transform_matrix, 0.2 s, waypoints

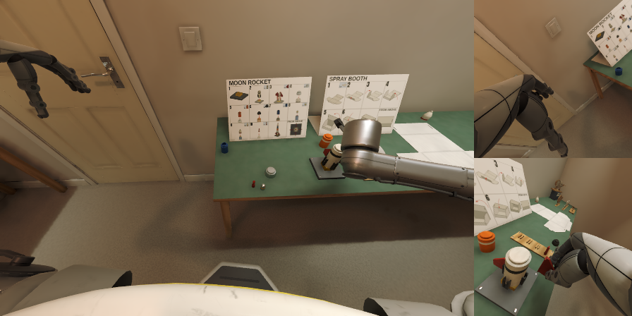R 535 -386 138, 20 -4 -98, 20 -98 8, 0, tips 17 42 134, 25 59 135, 6 56 135, -11 47 60. L 470 481 383, 0 0 -100, -100 0 0, 104, tips 9 10 133, 25 -112 135, 7 -113 135, -11 -113 131. Base. Camera 131 8 593, 65 6 -76, 9 -100 0
right matrix: 0.958 0.202 0.201 0.535 0.215 -0.976 -0.042 -0.386 0.188 0.083 -0.979 0.138; gripper: 0.000; thumb: 0.017 0.042 0.134; index: 0.025 0.059 0.135; middle: 0.006 0.056 0.135; ring: -0.011 0.047 0.060
left matrix: 0.001 -1.000 -0.002 0.470 -1.000 -0.001 0.000 0.481 0.000 0.002 -1.000 0.383; gripper: 0.104; thumb: 0.009 0.010 0.133; index: 0.025 -0.112 0.135; middle: 0.007 -0.113 0.135; ring: -0.011 -0.113 0.131
base: 0.000 0.000 0.000

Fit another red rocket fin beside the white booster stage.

right matrix: 0.965 0.185 0.185 0.541 0.196 -0.980 -0.042 -0.377 0.173 0.077 -0.982 0.119; gripper: 0.001; thumb: 0.019 0.059 0.128; index: 0.024 0.052 0.132; middle: 0.005 0.046 0.130
left matrix: 0.001 -1.000 -0.001 0.470 -1.000 -0.001 -0.001 0.481 0.001 0.001 -1.000 0.383
base: 0.000 0.001 0.000
